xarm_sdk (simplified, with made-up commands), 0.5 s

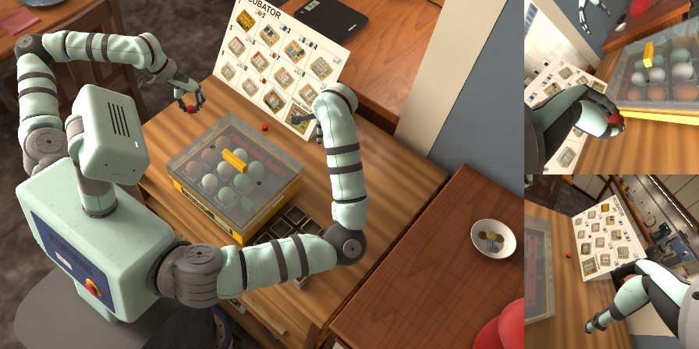R 563 -201 1100, -1 0 -100, 83 56 -1, 81, tips 13 -10 103, 17 89 104, 4 89 105. L 454 138 1016, -13 -11 -99, -64 77 0, 15, tips 13 -25 104, 18 -52 105, 3 -52 105. Base. Camera -103 -539 1999, 43 33 -84, 61 -79 0
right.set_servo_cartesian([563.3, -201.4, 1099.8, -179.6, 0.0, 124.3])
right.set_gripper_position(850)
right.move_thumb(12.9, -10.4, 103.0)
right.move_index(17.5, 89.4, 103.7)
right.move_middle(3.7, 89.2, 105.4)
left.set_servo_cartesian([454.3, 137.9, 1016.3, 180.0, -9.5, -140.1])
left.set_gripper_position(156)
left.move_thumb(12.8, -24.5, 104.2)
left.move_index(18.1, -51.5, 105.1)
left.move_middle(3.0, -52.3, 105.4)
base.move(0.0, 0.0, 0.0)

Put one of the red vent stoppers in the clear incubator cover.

right.set_servo_cartesian([563.0, -201.9, 1100.6, -179.7, 0.0, 124.3])
right.move_thumb(12.8, -10.0, 103.1)
right.move_index(18.0, 89.8, 104.3)
right.move_middle(3.5, 88.9, 105.5)
left.set_servo_cartesian([420.6, 42.4, 1011.8, 180.3, -13.6, -140.1])
left.set_gripper_position(5)
left.move_thumb(13.8, -34.3, 102.0)
left.move_index(17.1, -44.9, 103.3)
left.move_middle(3.5, -49.0, 103.7)
